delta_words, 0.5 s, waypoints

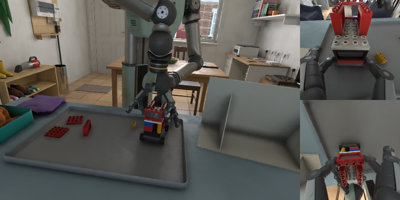R 30 274 559, -2 100 1, -97 -2 25, 56, tips 0 -38 144, 23 87 141, 0 36 146, -23 89 140. L 60 362 672, -20 43 -88, -96 7 26, 58, tips 0 40 145, 23 -77 145, 0 -36 147, -23 -78 145. Base. Camera 410, 2 38 92, 100 -6 0

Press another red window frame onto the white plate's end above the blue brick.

R right 1 close 15t500529492i500500500m500456483r500501499 L down 1 tipaway 0 close 15t500481496i500499499m500528493r500500500 B500500500
